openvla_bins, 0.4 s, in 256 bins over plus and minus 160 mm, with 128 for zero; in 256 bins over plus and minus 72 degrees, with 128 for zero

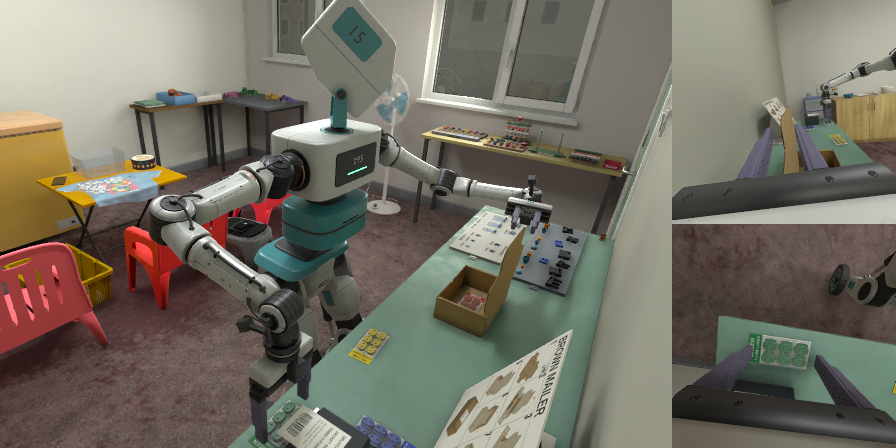R -107 383 823, -5 90 44, 57 -34 75, 114. L 540 8 1168, -48 37 -80, -88 -25 41, 40. Base. Camera 1520, 5 -90 -44

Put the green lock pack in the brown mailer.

127 140 134 128 128 128 178 128 128 128 128 128 128 80 128 128 128
